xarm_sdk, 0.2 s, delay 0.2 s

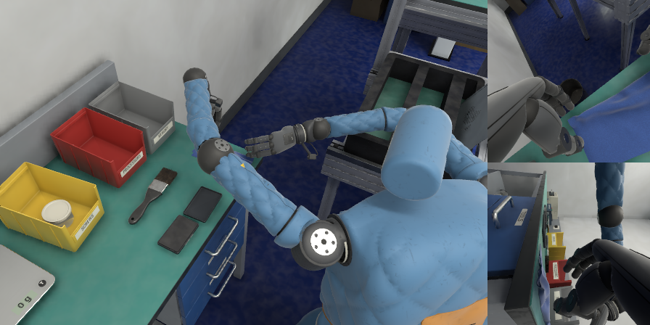R 575 255 52, 48 76 -45, -62 65 44, 45, tips 17 16 124, 26 78 125, 6 78 125, -15 78 121. L 701 376 51, -24 25 -94, -65 68 34, 46, tips 17 -15 123, 26 -77 125, 6 -78 125, -15 -77 121. Camera -278 590 978, 64 -23 -73, -30 -95 3
right.set_servo_cartesian([574.8, 254.7, 51.7, 135.2, 51.0, -174.3])
right.set_gripper_position(400)
right.move_thumb(16.7, 16.0, 124.0)
right.move_index(26.3, 77.6, 125.1)
right.move_middle(5.6, 77.9, 124.8)
right.move_ring(-15.4, 78.1, 121.0)
left.set_servo_cartesian([700.7, 376.3, 51.0, 159.8, -0.1, -136.5])
left.set_gripper_position(403)
left.move_thumb(16.5, -15.5, 123.5)
left.move_index(26.3, -77.4, 124.6)
left.move_middle(5.6, -77.6, 124.6)
left.move_ring(-15.3, -77.4, 120.8)

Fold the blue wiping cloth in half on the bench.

right.set_servo_cartesian([573.7, 230.9, 79.2, 152.8, 52.4, -159.0])
right.set_gripper_position(404)
right.move_thumb(16.2, 15.2, 123.4)
right.move_index(26.7, 77.8, 125.3)
right.move_middle(5.6, 78.0, 124.8)
right.move_ring(-15.4, 78.2, 121.0)
left.set_servo_cartesian([690.5, 386.2, 82.4, 168.1, 0.2, -136.5])
left.set_gripper_position(402)
left.move_thumb(16.5, -15.0, 123.4)
left.move_index(26.7, -78.4, 124.4)
left.move_middle(5.6, -78.0, 124.6)
left.move_ring(-14.9, -77.3, 121.3)
